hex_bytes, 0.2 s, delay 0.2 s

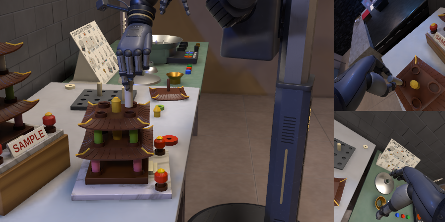R 36 224 1893, 0 100 0, -95 0 32, 96, tips 15 -12 123, 21 106 124, 4 106 125, -13 107 122, -28 104 102. L -88 278 976, 0 100 1, 19 -1 98, 7, tips 16 -31 124, 16 -61 125, 7 -44 65, -10 -42 57, -21 -41 52. Base. Camera 540, 0 34 94, 100 0 0

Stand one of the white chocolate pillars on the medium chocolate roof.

8008008008008008000008008008008008008008008008008008008008008008007FD80283B7FB7EB801FFF7EB7FB7FD800800800800800800800800800800800800800800800
